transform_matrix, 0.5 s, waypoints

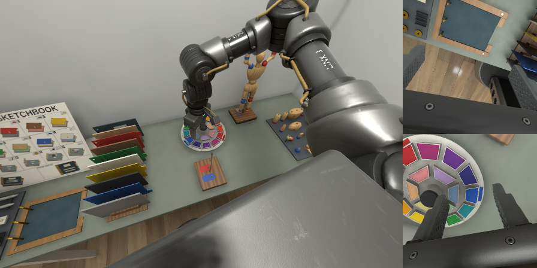R 471 -181 149, 0 0 -100, -53 85 0, 58. L 456 440 310, 0 0 -100, 0 -100 0, 110. Base. Head -25 53. Camera 117 -31 638, 54 -25 -80, -42 -91 0
right matrix: -0.846 -0.533 0.005 0.471 -0.533 0.846 -0.001 -0.181 -0.003 -0.004 -1.000 0.149; gripper: 0.058
left matrix: 1.000 0.000 0.000 0.456 0.000 -1.000 0.000 0.440 0.000 0.000 -1.000 0.310; gripper: 0.110
base: 0.000 0.000 0.000
head: -0.434 0.927

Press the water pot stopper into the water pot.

right matrix: -0.846 -0.533 0.000 0.469 -0.533 0.846 -0.001 -0.179 0.001 -0.001 -1.000 0.150
head: -0.433 0.927
